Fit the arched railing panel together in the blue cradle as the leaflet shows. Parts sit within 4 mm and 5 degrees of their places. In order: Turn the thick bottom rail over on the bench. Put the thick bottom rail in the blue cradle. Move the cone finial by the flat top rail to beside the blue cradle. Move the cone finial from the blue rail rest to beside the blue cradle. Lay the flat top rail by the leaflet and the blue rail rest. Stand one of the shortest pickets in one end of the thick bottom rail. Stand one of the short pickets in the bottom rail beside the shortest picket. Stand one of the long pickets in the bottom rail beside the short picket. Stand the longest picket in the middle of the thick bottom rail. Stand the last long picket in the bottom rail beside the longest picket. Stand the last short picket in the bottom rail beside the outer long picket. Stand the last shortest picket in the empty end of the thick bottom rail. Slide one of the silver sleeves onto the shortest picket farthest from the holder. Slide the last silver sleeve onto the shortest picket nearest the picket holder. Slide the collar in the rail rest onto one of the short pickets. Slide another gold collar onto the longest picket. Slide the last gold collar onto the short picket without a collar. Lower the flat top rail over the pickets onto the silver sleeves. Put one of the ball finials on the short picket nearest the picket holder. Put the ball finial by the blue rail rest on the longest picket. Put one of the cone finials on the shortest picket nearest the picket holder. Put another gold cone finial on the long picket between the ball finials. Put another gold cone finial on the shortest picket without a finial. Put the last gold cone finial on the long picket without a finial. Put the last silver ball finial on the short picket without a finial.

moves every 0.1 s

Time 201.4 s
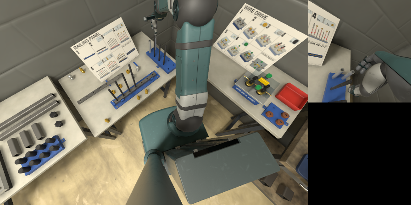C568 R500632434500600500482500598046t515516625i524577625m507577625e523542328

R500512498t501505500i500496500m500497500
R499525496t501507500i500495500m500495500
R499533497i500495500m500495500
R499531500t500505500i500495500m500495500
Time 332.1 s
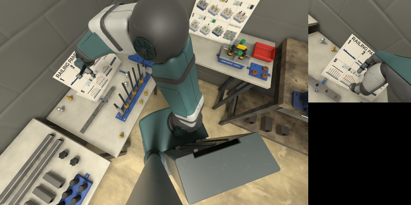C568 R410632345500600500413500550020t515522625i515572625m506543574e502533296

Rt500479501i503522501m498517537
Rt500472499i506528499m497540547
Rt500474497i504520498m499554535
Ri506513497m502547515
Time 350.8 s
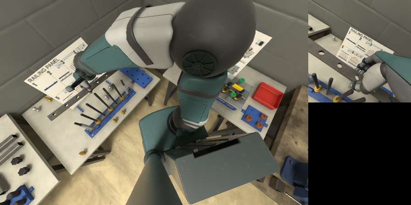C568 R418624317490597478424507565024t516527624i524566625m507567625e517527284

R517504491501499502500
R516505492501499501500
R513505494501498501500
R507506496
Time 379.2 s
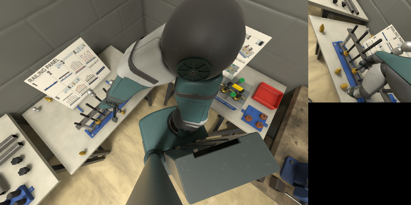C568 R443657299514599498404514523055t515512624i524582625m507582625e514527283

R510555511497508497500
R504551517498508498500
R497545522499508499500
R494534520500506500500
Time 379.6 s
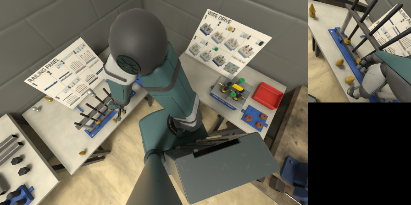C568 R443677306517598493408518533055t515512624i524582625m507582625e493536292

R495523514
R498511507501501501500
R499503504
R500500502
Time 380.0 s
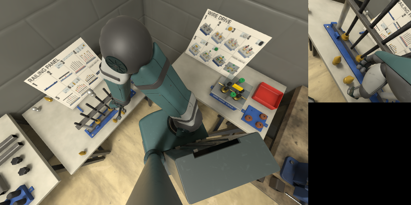C568 R442681308516598494408517535055t515512624i524582625m507582625e487540295

hold
R500501500t500506500i500495500m500495500
R500507500
R499515501i500495500m500495500
R499524501t500504500i500495500m500495500
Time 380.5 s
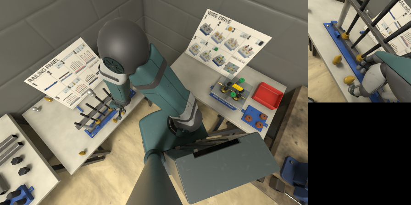C568 R442683308516599494408517535046t515516624i524577625m507577625e484543297

R500528500t500503500i500495500m500495500
R501525500t500503500i500496500m500495500
R501519500t500504500i500496500m500495500
R500511500i500496500m500495500
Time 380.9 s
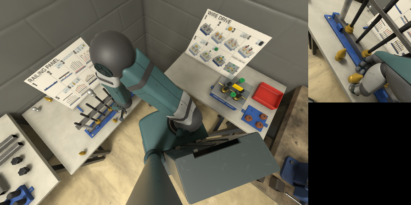C568 R442694309516598494408517535036t515520624i524572625m507571625e476550300

Rt500504500i500496500m500495500
R500500500t500504500i500496500m500495500
Rt500504500i500496500m500495500
Rt500504500i500496500m500495500
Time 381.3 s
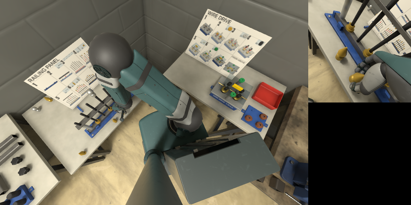C568 R442695309516599494408517535026t515525624i524567625m507565625e475551300

Rt500504500i500496500m500495500
Rt500504500i500496500m500495500
Rt500499500i500496500m500500499
Ri500495500m500501499
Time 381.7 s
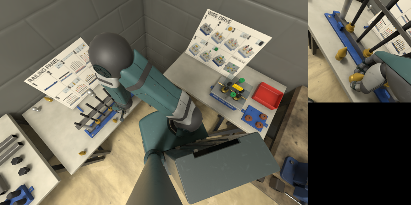C568 R442695309516599494408517535020t516527625i524562625m507561626e475551300

Ri500495500
Rt500506499i500500499m500497500
Rt500509498i500500499m500495499
Rt500507499m500496499
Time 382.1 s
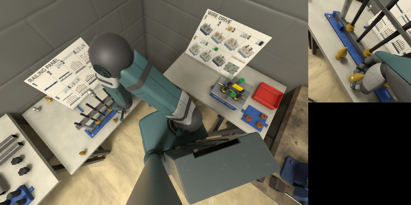C568 R442695309516599494408517535018t515528624i524561625m507561625e475551300

hold
Ri499498500
Ri499497499m499497499
Rt500504499
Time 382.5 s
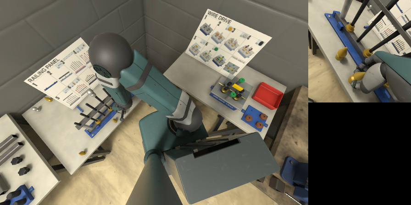C568 R442695309516599494408517535015t515530624i524560625m507560625e475551300

hold
Rt500506499i500497499m500497499
R500498500
R500490500
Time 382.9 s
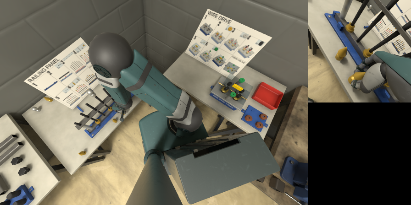C568 R442695309516599494408517535013t515531624i524559625m506559625e475551300

R501481500m500496499
R508474500499502498500
R515470500497503495500
R521462503497505494500t501506498i499496499
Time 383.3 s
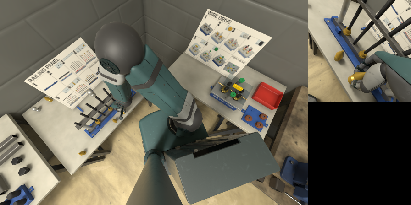C568 R445686308519598492409520537013t515531624i524559625m506558625e484543297

R523455508497506494500t501507498m500496498
R522450514498507497500
R517448519500507500500
R513448523502507502500
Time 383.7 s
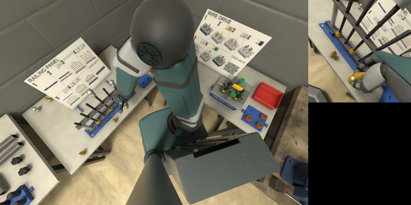C568 R453666313522597488414525544012t515531624i524559625m506558625e506530291

R511449526503507504500t500507498
R510450528505507505500
R509451531506506506500
R507458534507507507500
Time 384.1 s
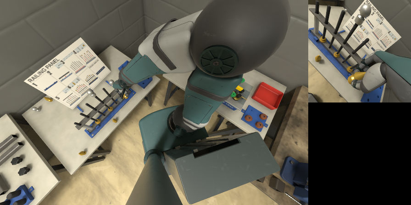C568 R456646323513599492417515553012t515532624i524559625m506558625e526525282

R503468537508507508500
R492477541508506508500
R481483543509504508500
R478488537508502507500
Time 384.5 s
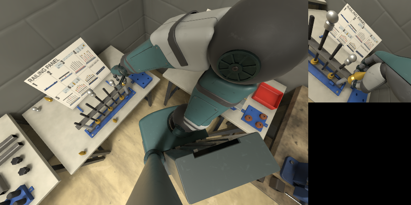C568 R453635339502600502421500561012t515532624i524559625m506558625e529525281

R482491528506501505500
R491494516
hold
hold
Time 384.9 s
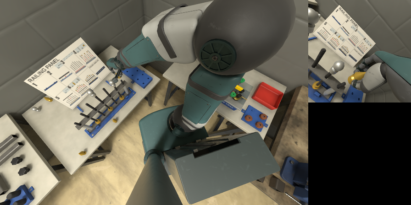C568 R448633347497600507421494562012t515532624i524559625m506558625e525525284

hold
R500510500
R500520500501500501500
R500524500m500495498
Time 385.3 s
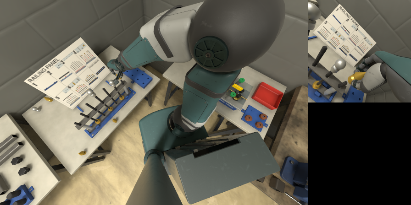C568 R448637347497600507421493562012t515532624i524559625m506558625e523526286

R501520500
R501515500
R500513500
R500511500
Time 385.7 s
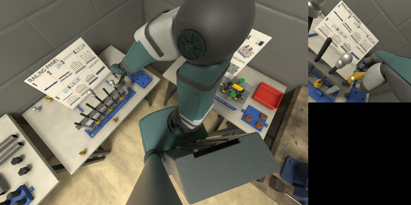C568 R448643347496600508422492562012t515531624i524559625m507558625e518527290

R500510500
R500505501499501500500
R500502501
R500500500500500500500
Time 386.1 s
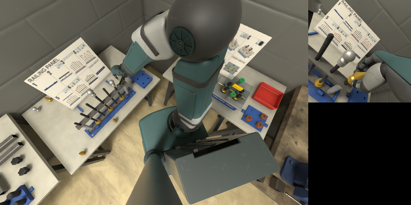C568 R448647347497600507422493562012t515531624i524559625m507558625e516528292

hold
Rt501505499i499497499m500496498
Rt500502500i500499500m500499500
Rt500499500i500501500m500501500
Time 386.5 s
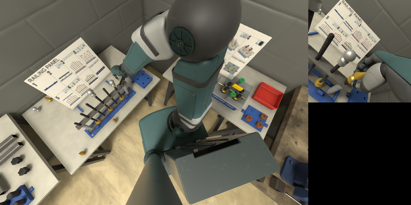C568 R448647347497600507422493562013t515531624i524559625m507558625e516528292

Rt500497500i500503500m500504500
Rt500495500i500505500m500505500
Rt500485500i501515500m500518500
Rt500488500i500514500m500515500
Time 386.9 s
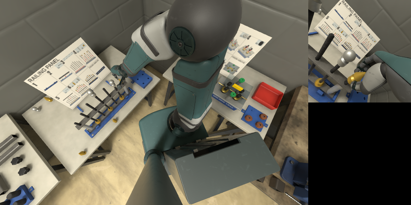C568 R448647347497600507422493562021t515527624i524564625m507563625e516528292

Rt500493500i500510500
hold
hold
hold
hold
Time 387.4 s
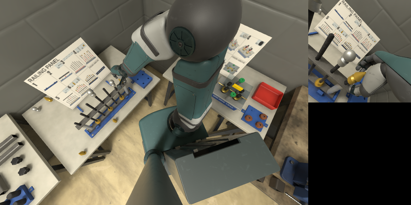C568 R448647347497600507422493562043t515518624i524576625m507576625e516528292

R501487499t500494500i500506500m500506500
R501474498
R501464496
R501462493500499499500
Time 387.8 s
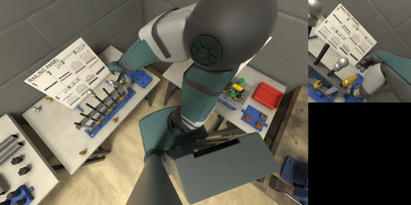C568 R448636346496600507422493562055t515512624i524582625m507582625e523526287

R498462483499496498500
R496463471498493497500
R494463463497491496500
R493464460496491496500
